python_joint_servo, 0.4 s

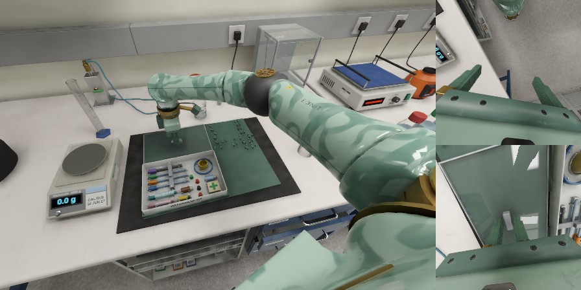R joints 91 17 -98 53 118 -93 -10, 623 -167 34, 0 0 -100, -96 29 0, 22. L joints 147 86 -120 128 -122 129 -149, 342 382 237, 0 -1 -100, -57 82 0, 110. Torso joints 298. Base. Camera 149 -43 507, 57 -37 -73, -54 -84 0
right.servo_j([1.586, 0.305, -1.703, 0.920, 2.056, -1.616, -0.168])
right.gripper.move(0.022)
left.servo_j([2.574, 1.504, -2.094, 2.235, -2.126, 2.244, -2.592])
left.gripper.move(0.110)
torso.move(0.298)
base.move(0.000, 0.000, 0.000)

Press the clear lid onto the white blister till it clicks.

right.servo_j([1.587, 0.304, -1.702, 0.916, 2.058, -1.619, -0.170])
right.gripper.move(0.000)
